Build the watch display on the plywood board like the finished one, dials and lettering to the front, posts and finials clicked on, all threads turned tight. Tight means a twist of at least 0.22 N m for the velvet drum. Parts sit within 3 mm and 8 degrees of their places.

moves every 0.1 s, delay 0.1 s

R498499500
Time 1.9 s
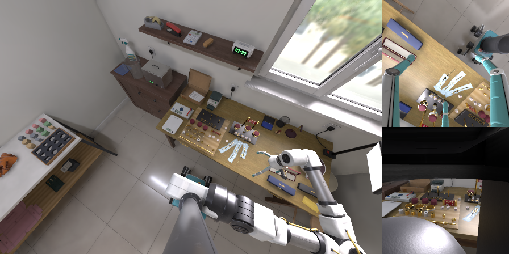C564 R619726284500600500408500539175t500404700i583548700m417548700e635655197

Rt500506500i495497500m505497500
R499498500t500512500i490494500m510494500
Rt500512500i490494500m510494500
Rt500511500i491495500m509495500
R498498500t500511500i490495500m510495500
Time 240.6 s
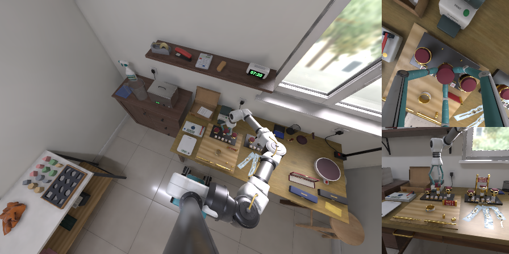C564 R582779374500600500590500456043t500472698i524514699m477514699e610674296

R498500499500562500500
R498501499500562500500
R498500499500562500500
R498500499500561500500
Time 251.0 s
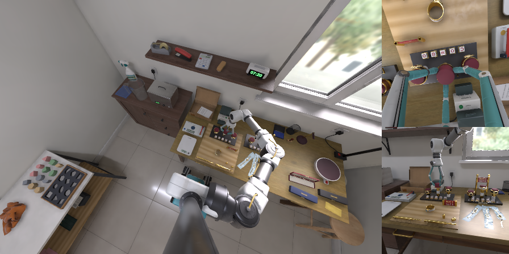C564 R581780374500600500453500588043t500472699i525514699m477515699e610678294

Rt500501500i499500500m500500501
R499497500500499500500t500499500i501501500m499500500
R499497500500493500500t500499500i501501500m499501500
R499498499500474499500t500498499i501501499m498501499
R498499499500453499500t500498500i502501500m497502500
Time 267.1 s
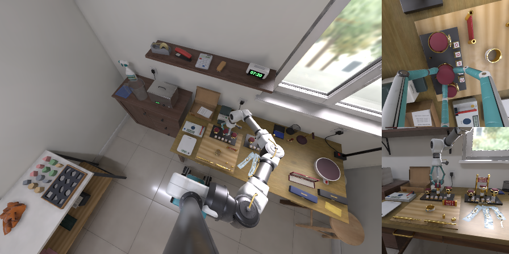C564 R581780375500600500410500457043t500473698i524515699m476513699e610678295

R498499500500505500500
R498499500500510500500
R498499500500514500500
R498499499500515499500
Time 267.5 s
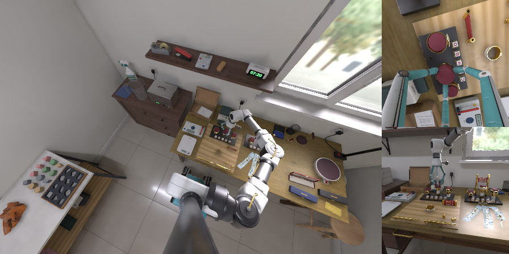C564 R581780375500600500407500463043t500473698i525514699m477514699e610678295

R498499499500516499500
R499499499500516500500t500519495i469490490m525481490
R499499499500512500500
hold
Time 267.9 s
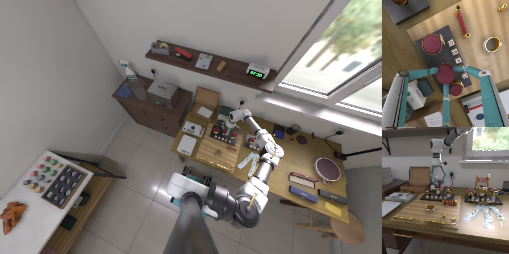C564 R581780375500600500402500480042t500473698i526513699m478515699e609678295

Ri468491490m524480490
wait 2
Rt500511497i482495495m514488495
Rt500501500i498499500m501499500
Rt500499500i501500500m499500500
Rt500499500i501501500m499501500
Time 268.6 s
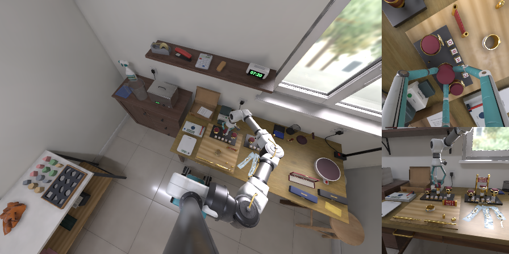C564 R581780375500600500402500482044t500472698i527513699m478515699e610679295

Rt500498500i501502500m498500500
Rt500498500i501502500m498501500
Rt500491500i506505500m490504500
Rt500492501i505505500m491503500
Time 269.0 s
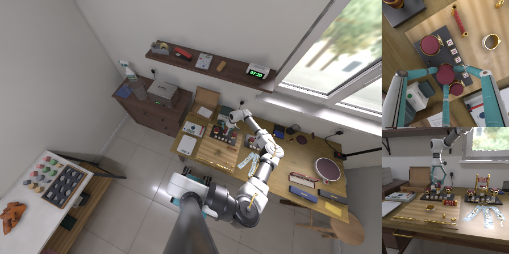C564 R581780374500600500401500483050t500469698i529514699m475517699e610679295

hold
hold
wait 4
R498488499
R497478496500497500500
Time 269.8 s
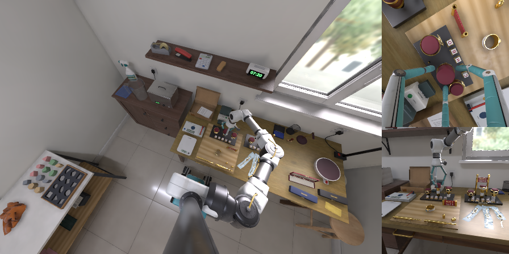C564 R581780374500600500401500483064t500461699i533519699m467520699e610679295

R493466487501484500500
R489463476500468500500
R488468470500452500500
R487479470500442499500
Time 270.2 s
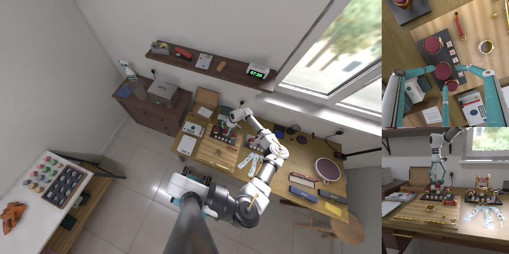C564 R580772371500600501405500468064t500461699i533519699m467520699e614674292

R488489472500437499500
R488496474499435500500
R488502474499434500500
R487508472499434500500e508498490
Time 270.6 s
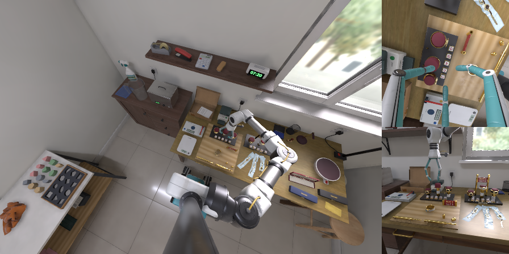C564 R576766362500600501448501414064t500461699i533519699m467520699e619670287

R485521465500435500500e508503488
R482533459500437500500e507508487
R480544454500438500500
R480547453500438500500
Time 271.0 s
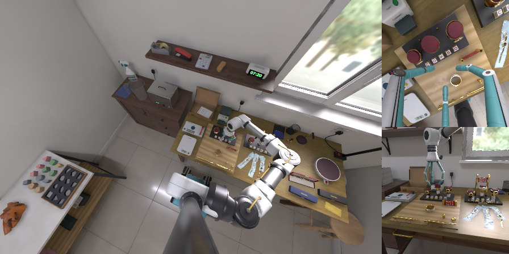C564 R571773351500600500522500402064t500461699i533519699m467520699e622671283

R480548454500438500500
R481547456500441500500
R484543464500453500500
R488536474500467500500
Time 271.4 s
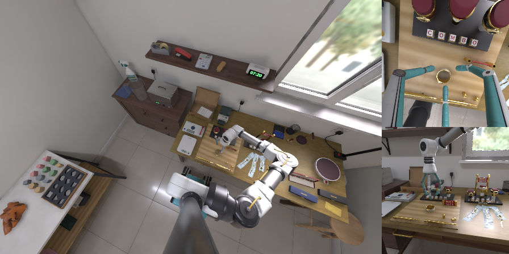C564 R565789335500600500581500441064t500461699i533519699m467520699e622677280

R493523486500481500500
R496511494
R498503498
hold
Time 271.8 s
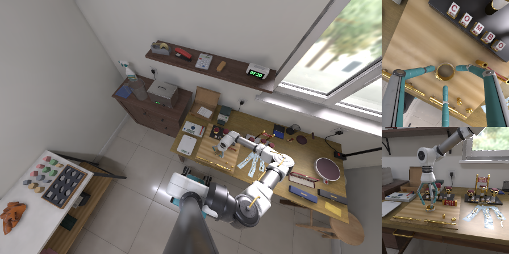C564 R562799329500600500595500469064t500461699i533519699m467520699e621681280

hold
hold
R499505500e499500502
R500511500
R500515500
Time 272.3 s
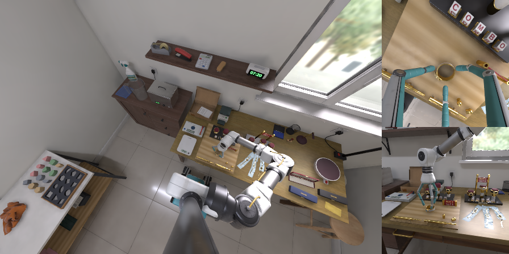C564 R562800329500600500595500469064t500461699i533519699m467520699e621681280

R499514500
R499510500
hold
hold
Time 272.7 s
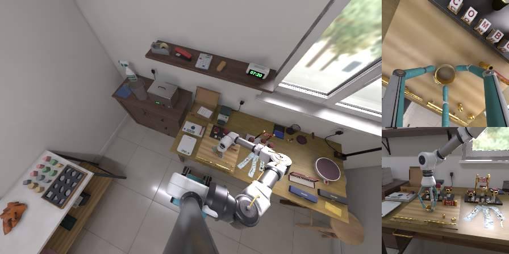C564 R562804329500600500595500469064t500461699i533519699m467520699e619683281

hold
hold
Rt500505500i496498500m504497500
hold
Rt500505500m504497500
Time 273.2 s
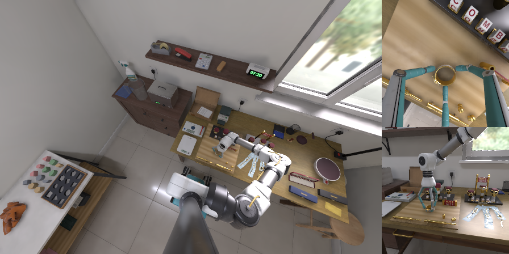C564 R562805329500600500595500469060t500464699i532518699m468518699e619683281

Rt500505500i496498500m504498500
Rt500505500i496498500m504498500
Rt500501500i500500501m501500500
Rt500504499i495497499m506497499
Rt500508498i489494497m511493497
Rt500511497i485491496m515491496
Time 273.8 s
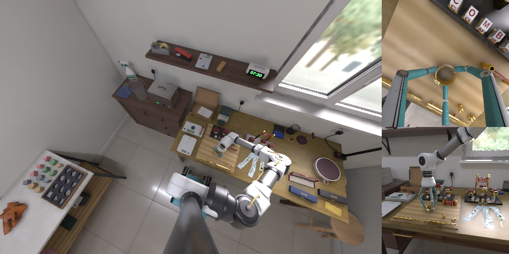C564 R562805329500600500595500469053t500469699i529517700m471517700e619683281

hold
hold
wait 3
R500492502
R502484507500499499500
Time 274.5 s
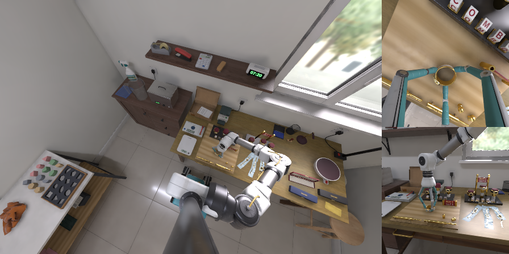C564 R562805329500600500595500469051t500470699i528516699m472516699e619684281

R506471518500497499500
R511461528500494500500
R514453536500492500500
R516450539500492500500
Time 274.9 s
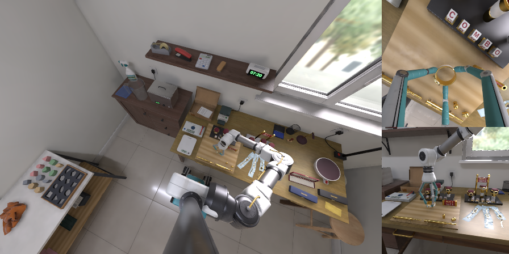C564 R564798334500600500596500472051t500470699i528516699m472516699e620679282

R515449541500492500500
R515449542500491500500
R517453545500489500500
R519459549500487500500i486493496m515491496
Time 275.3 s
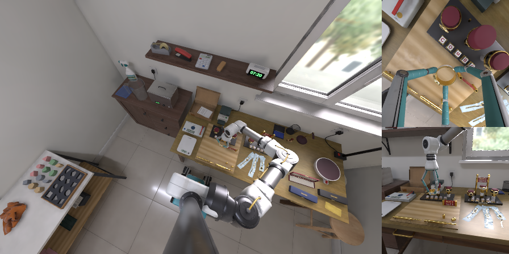C564 R569783346500600500598500480051t500470699i528516699m472516699e621671285

R521469554500482500500
R521480556500479500500
R517494546501481500500
R512504533501486500500
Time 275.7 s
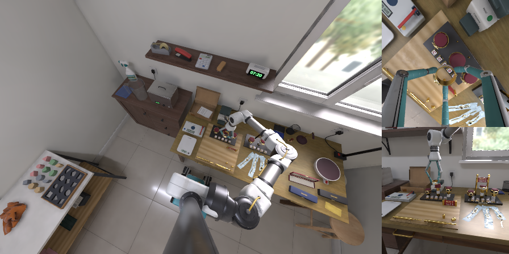C564 R578770365500600500600500500051t500470699i528517699m472516699e617667291

R507507517
hold
R500501501501499499500
hold
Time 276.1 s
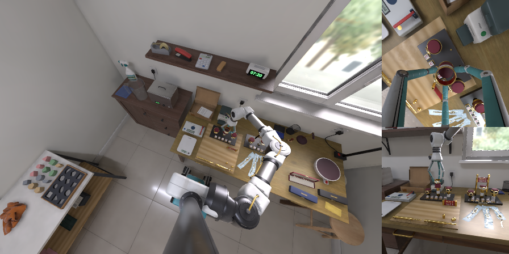C564 R581771374499600500599501512051t500470699i528517699m472516699e612669295

hold
hold
R498500500
R498502500
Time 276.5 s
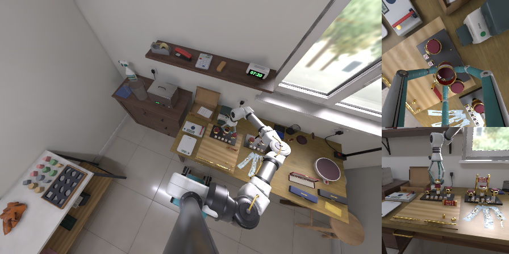C564 R581771374500600500599500513051t500470699i528517699m472516699e612669295

R497504501
R498505500
R498506500
R499506499
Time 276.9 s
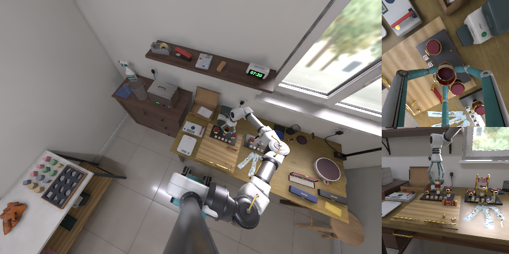C564 R581773374500600500599500513051t500470699i528517699m472516699e612670296

R499506499
R499505499
R498506499
R498506500
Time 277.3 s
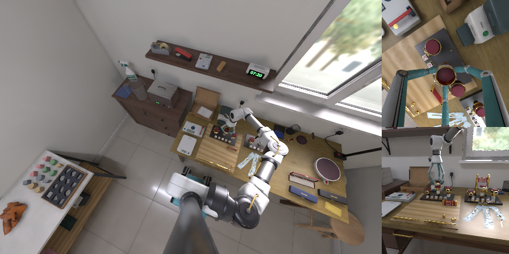C564 R581776374500600500599500513051t500470699i528517699m472516699e611671296

R498506500
R499506500
R499505499
R499505499
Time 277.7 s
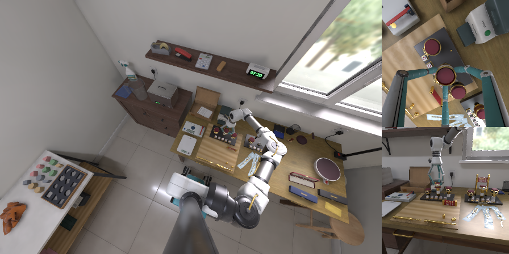C564 R581778374500600500599500513051t500470699i528517699m472516699e610672296

R499505499
R498506499
R498505499
hold
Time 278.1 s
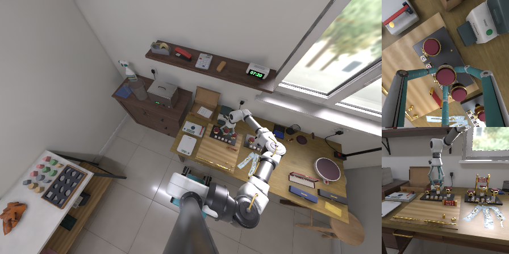C564 R581781374500600500599500513051t500470699i528517699m472516699e610674296

hold
hold
Rt500507499i490494498m512494497
Rt500502499i497498499m504498499
Rt500499500i501500500m499500500
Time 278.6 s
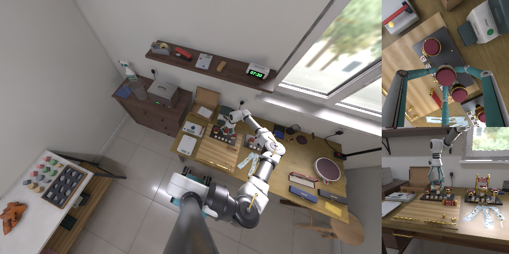C564 R581781374500600500599500513051t500469699i528516699m472516699e609674296

Rt500499500i501501500m499501500
R499499500t500498500i501501500m498501500
Rt500498500i502501500m498501500
Rt500497500i503502500m497502500
Rt500496500i502501500m498501500
R499498499
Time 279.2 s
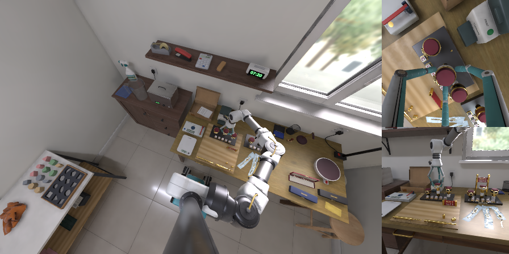C564 R581781374500600500599500513058t500466699i531518699m469518699e609674296

Ri501500500
hold
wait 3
R499491499
R498483498t500499501
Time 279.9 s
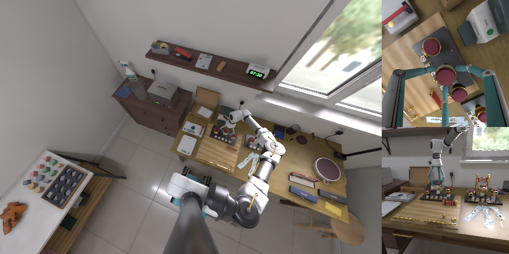C564 R581781374500600500599500513062t500463699i532519699m468519699e610674296

R497473493
R495470485e514480493
R495475478e517482488
R494485474
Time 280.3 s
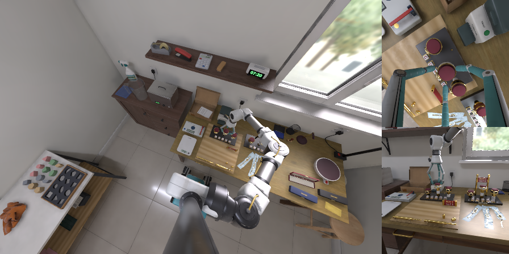C564 R581774372500600501599500513063t500462700i532519699m468519699e613670295

R496493480499500500500
hold
R498498497
hold
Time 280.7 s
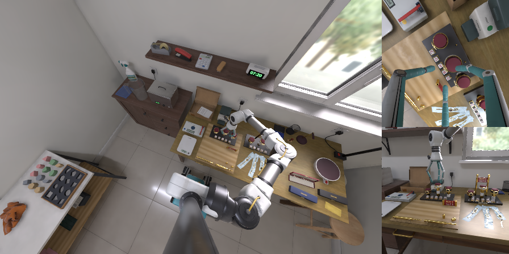C564 R579771366500600501599500513063t500462700i532519699m468519699e617666291

hold
hold
Rt500497500i503502501m497502501
Rt500483503i515509504m485509504
Rt500465503i533519504m467519503
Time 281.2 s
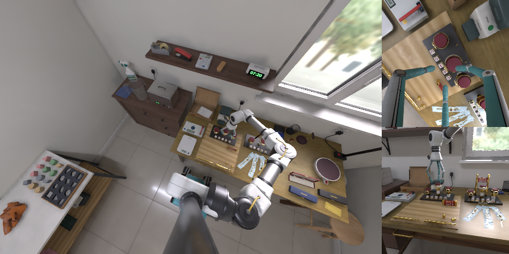C564 R579771366500600500599500513064t500461700i533519699m467519700e617666291

Rt500452500i542524500m457525500
Rt500464497i535520496m465520496
Rt500478496
Rt500492498
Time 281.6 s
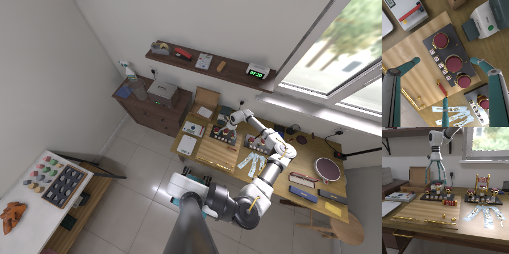C564 R579771366500600500599500513164t500412701i576544702m423544702e617667291

hold
hold
R500499484500492500500t500507500i495497500m505497500
R502500468500483500500t500512500i490494500m510494500
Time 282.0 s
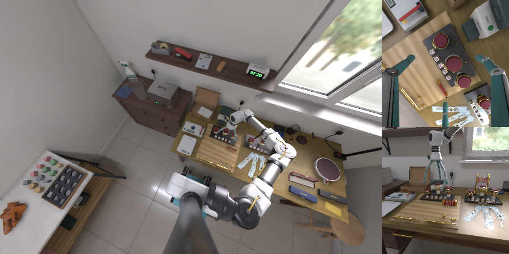C564 R579771366500600500599500513175t500404699i583548699m417548699e617667291

R504501449500473500500t500512500i489494500m510494500
R505502438500467500500t500512500i490494500m510494500
R505504433500464500500t500512500i490494500m510494500
R505507432499464500500t500512500i490494500m510494500
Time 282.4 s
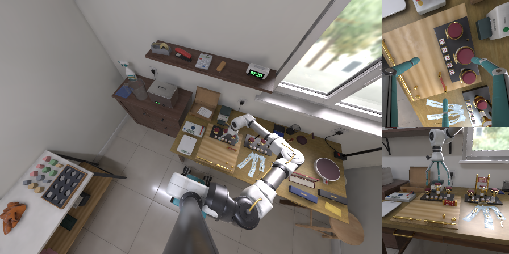C564 R581771352500600500592500538151t500419699i571541700m429541700e624665282

R504511432499469500500t500512500i490494500m510494500
R504517433499475500500t500512500i490494500m510494500
R504521435499480500500t500512500i490494500m510494500e518500458
R505525436499482500500t500512500i490494500m510494500
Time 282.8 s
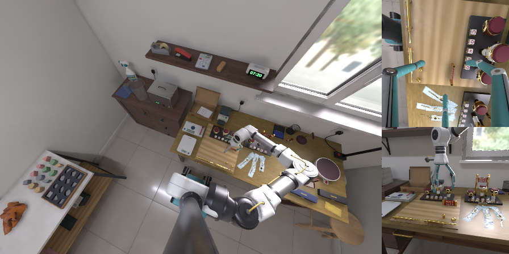C564 R582775330500600501572499570120t500435699i558533700m442533700e633664267

R504526437499483500500t500512500i489494500m510494500
R504527437499483500500t500512500i489494500m510494500
R504526436500483500500t500512497i489494500m510494500
R504526438500484500500t500512486i490494492m511494494
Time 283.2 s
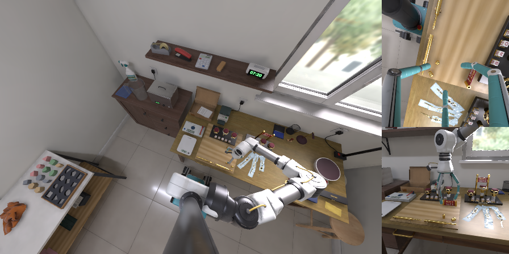C564 R584784308500600500555500583089t500451699i545526699m455526700e637665254

R503525448500487500500t500512477i490494482m511494484
R502522462499490500500t500512473i490494472m510494474
R501515479499494500500t500511482i491495477m509495475
Rt500511491i491495486m508495484
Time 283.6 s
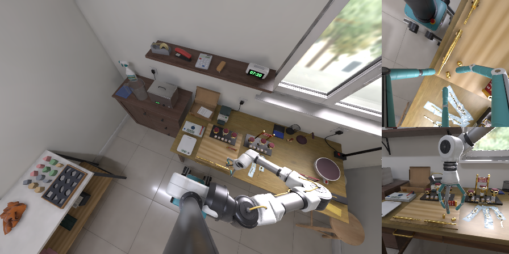C564 R586793291500600500541500591054t500468676i529517681m470517683e639668243

Rt500509498i491495495m509495493
Rt500505500i495497499m506497499
Rt500503500i496498500m505498500
Ri499499500m501500500
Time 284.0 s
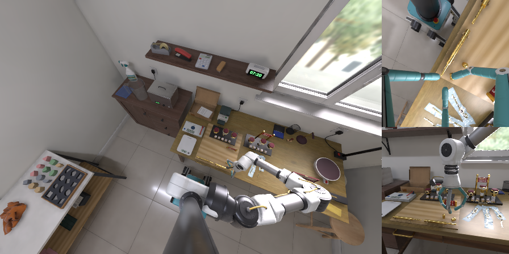C564 R586795288500600500539500592030t500480667i519511667m481511667e639668242

R499506499i498499500m502499500
R499519500t500502499i498499499m502498499
R500533500t500504498i495497498m505497498e495515513
R500543500t500501500i499499500m501499500e493520516
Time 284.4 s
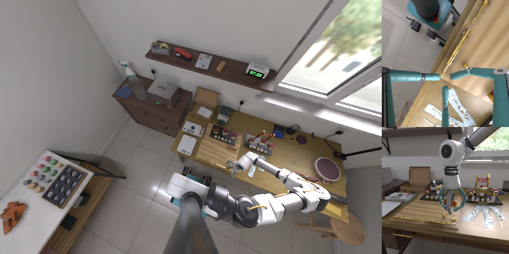C564 R586797288500600499539501592025t500481667i517510667m483510667e638669243

R500543500t500499501i500500501e492521516
R499536500m498501501
R499525499
R499513499
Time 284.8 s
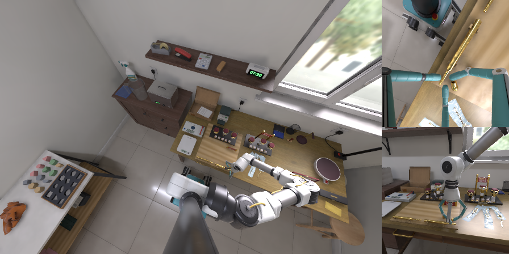C564 R586811288500600499539501592023t500482667i515509667m485509667e636676249

hold
hold
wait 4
R499500499
hold
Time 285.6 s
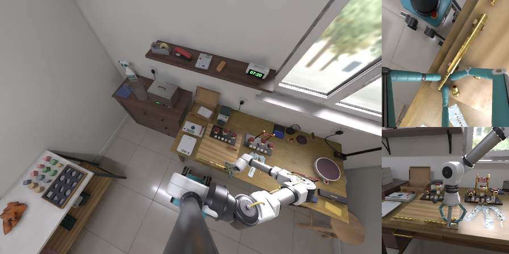C564 R587815288500600500539500592023t500482667i515509667m484509667e635678250

hold
hold
R498499500
Rt500502500i498499500m502499500
Rt500505500i496498500m504498500
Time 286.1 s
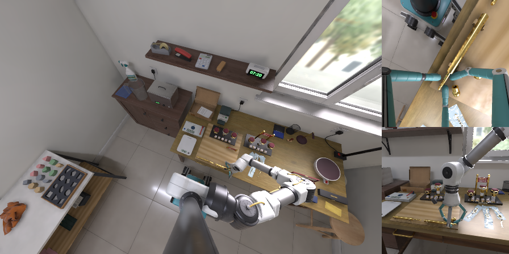C564 R587815288500600500539500592023t500482667i515509667m484509667e635678250

Ri496498500m504498500
Rt500504500i496498500m504498500
Rt500504500i496498500m504498500
Rt500504500i496497500m504498500
